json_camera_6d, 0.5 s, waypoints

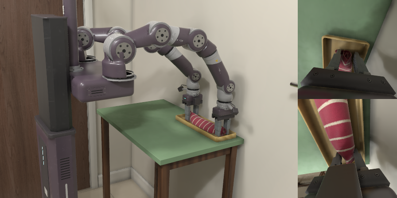R 338 154 1498, -1 96 29, 88 -13 46, 40. L 222 93 1692, -2 96 29, 88 -12 46, 40. Base. Camera 597, 2 -96 -29
{"right": {"position": [0.338, 0.154, 1.498], "rotation": [-0.482, -0.264, 0.835, 0.876, -0.131, 0.465], "gripper": 0.040}, "left": {"position": [0.222, 0.093, 1.692], "rotation": [-0.477, -0.268, 0.837, 0.879, -0.124, 0.461], "gripper": 0.040}, "base": [0.000, 0.000, 0.000]}

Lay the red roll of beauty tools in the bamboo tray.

{"right": {"position": [0.337, 0.094, 1.476], "rotation": [-0.482, -0.263, 0.836, 0.876, -0.131, 0.464], "gripper": 0.040}, "left": {"position": [0.220, 0.031, 1.674], "rotation": [-0.477, -0.267, 0.837, 0.879, -0.125, 0.461], "gripper": 0.040}, "base": [0.000, 0.000, 0.000]}
